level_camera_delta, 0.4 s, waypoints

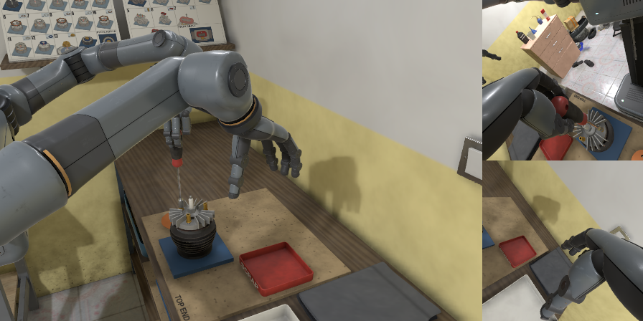R 24 320 602, 0 100 1, 68 0 74, 96, tips 17 -13 122, 29 106 123, 6 107 125, -18 107 121. L -169 385 938, 0 100 -1, 8 1 100, 28, tips 16 -24 124, 26 -70 125, 6 -67 124, -13 -40 66. Base. Camera 738, -1 43 90, 100 2 0

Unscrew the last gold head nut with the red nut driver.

R499500500t500500500i500500500m500500500r500500500 L499501500501443501482t502487497i499507498m500503498r500500496 B500500500
